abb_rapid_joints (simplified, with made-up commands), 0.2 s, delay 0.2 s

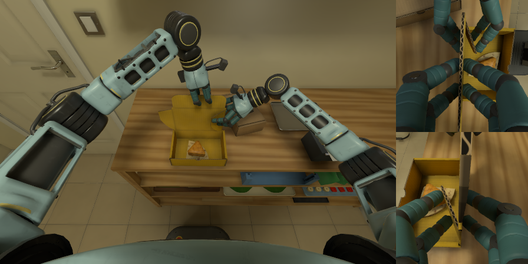R joints 49 40 -50 86 103 -70 27, 519 -74 1011, -1 79 -62, 100 1 0, 20, tips 18 -29 131, 19 8 131, -19 6 131, -19 -20 131. L joints 75 11 -60 76 75 -99 60, 520 -21 1094, 1 -26 -97, -100 -1 -1, 0, tips 18 6 131, 19 -7 130, -19 -7 132, -19 6 130. Torso joints 771. Base. Head 0 54. Camera 127 -1 1461, 58 0 -82, 0 -100 0
T_ROB_R: MoveAbsJ [48.5,39.7,-49.8,86.4,103.1,-69.7,27.3], v10, fine, tool0;
T_ROB_R: g_MoveTo 20.3;
T_ROB_R: Set_thumb [18.4,-28.8,130.9];
T_ROB_R: Set_index [18.6,7.7,131.1];
T_ROB_R: Set_middle [-18.6,6.2,131.4];
T_ROB_R: Set_ring [-18.6,-19.8,131.4];
T_ROB_L: MoveAbsJ [75.2,10.5,-59.5,76.4,75.2,-99.1,60.2], v10, fine, tool0;
T_ROB_L: g_MoveTo 0.0;
T_ROB_L: Set_thumb [18.3,6.2,130.5];
T_ROB_L: Set_index [18.6,-6.6,130.4];
T_ROB_L: Set_middle [-18.6,-7.0,131.6];
T_ROB_L: Set_ring [-18.6,5.8,130.5];
Set_torso [771.2];
Set_base [0.0,0.0,0.0];
Set_head [0.0,54.4];

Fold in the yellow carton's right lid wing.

T_ROB_R: MoveAbsJ [48.5,39.6,-49.9,86.3,103.1,-69.6,27.3], v10, fine, tool0;
T_ROB_R: g_MoveTo 0.0;
T_ROB_R: Set_thumb [18.3,-12.3,126.8];
T_ROB_R: Set_index [18.6,-13.0,118.8];
T_ROB_R: Set_middle [-18.6,-16.5,117.7];
T_ROB_R: Set_ring [-18.6,4.3,121.1];
T_ROB_L: MoveAbsJ [75.1,10.5,-59.5,76.4,75.2,-99.0,60.3], v10, fine, tool0;
T_ROB_L: Set_thumb [18.3,-10.8,121.5];
T_ROB_L: Set_index [18.6,18.8,114.7];
T_ROB_L: Set_middle [-18.6,23.0,112.6];
T_ROB_L: Set_ring [-18.6,-19.6,114.6];
Set_base [0.1,0.0,0.0];
